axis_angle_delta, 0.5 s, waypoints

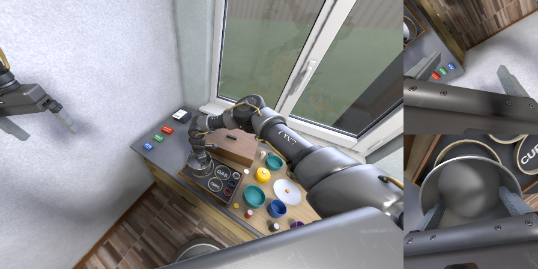R 559 -96 89, 0 -1 -100, -99 -16 0, 104. L 468 333 521, 0 0 -100, 0 100 0, 110. Base. Camera 127 -15 778, 68 -15 -72, -22 -98 0

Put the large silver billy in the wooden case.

right position: 0.1 -0.1 0.0; rotation: 0.81 -0.59 -0.05 0.2; gripper: 11.0
left position: 0.1 -0.2 0.0; rotation: 0.92 0.38 -0.12 0.1
base: 0.0 0.0 -1.1
